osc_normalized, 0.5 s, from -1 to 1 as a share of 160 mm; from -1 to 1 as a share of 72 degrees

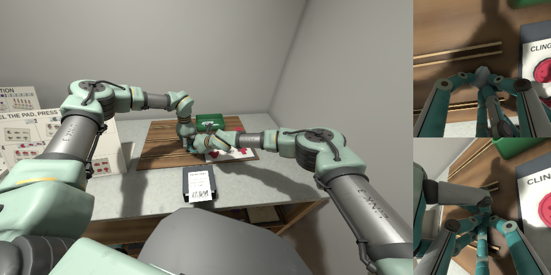R 561 243 29, 31 73 -61, -17 -59 -79, 0, tips 0 -8 146, 4 6 146, -6 4 146. L 567 264 26, 1 0 -100, 69 -73 0, 28, tips 0 22 146, 20 -10 146, -19 -11 146. Base. Camera 107 26 536, 71 21 -67, 28 -96 0

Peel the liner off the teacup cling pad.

[0.000, -0.005, 0.019, 0.000, 0.000, 0.000, 0.67, 0.000, 0.000, 0.000, 0.000, 0.000, 0.000, 0.000, 0.000, 0.000, 0.001, 0.003, 0.028, 0.000, 0.000, 0.000, 0.32, 0.000, 0.111, 0.026, 0.129, -0.078, 0.039, -0.122, -0.072, 0.037, 0.000, 0.000, 0.000]
